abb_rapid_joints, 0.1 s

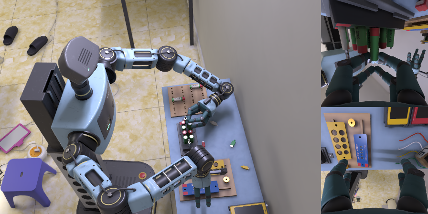R joints 116 49 -113 95 -73 87 -60, 503 -247 154, 0 0 -100, 19 -98 0, 112, tips 19 -66 131, 19 66 131, -19 66 131, -19 -66 131. L joints 73 27 -95 50 -14 104 -23, 444 76 106, -66 -75 -8, 75 -66 3, 13, tips 19 15 131, 19 -15 131, -19 -6 130, -19 6 130. Torso joints 619. Base. Camera 531 -814 1411, -14 59 -80, 99 11 -9
T_ROB_R: MoveAbsJ [116.4,49.4,-112.7,94.5,-73.5,86.5,-59.5], vmax, fine, tool0;
T_ROB_R: g_MoveTo 111.7;
T_ROB_R: Set_thumb [18.6,-65.9,131.1];
T_ROB_R: Set_index [18.6,65.7,131.2];
T_ROB_R: Set_middle [-18.6,65.7,131.2];
T_ROB_R: Set_ring [-18.6,-65.7,131.2];
T_ROB_L: MoveAbsJ [72.8,26.8,-95.0,50.0,-14.0,104.1,-23.3], vmax, fine, tool0;
T_ROB_L: g_MoveTo 13.4;
T_ROB_L: Set_thumb [18.5,14.5,130.7];
T_ROB_L: Set_index [18.6,-15.1,130.7];
T_ROB_L: Set_middle [-18.6,-5.5,130.1];
T_ROB_L: Set_ring [-18.6,6.3,130.2];
Set_torso [619.0];
Set_base [0.0,0.0,0.0];

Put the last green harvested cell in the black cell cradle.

T_ROB_R: Set_thumb [18.6,-65.8,131.2];
T_ROB_L: MoveAbsJ [72.9,27.0,-94.9,50.2,-13.9,104.2,-23.1], vmax, fine, tool0;
T_ROB_L: g_MoveTo 0.0;
T_ROB_L: Set_thumb [18.5,8.9,128.7];
T_ROB_L: Set_index [18.6,-4.5,127.0];
T_ROB_L: Set_middle [-18.6,1.6,126.9];
T_ROB_L: Set_ring [-18.6,-2.0,126.2];
Set_base [-0.1,0.1,0.0];
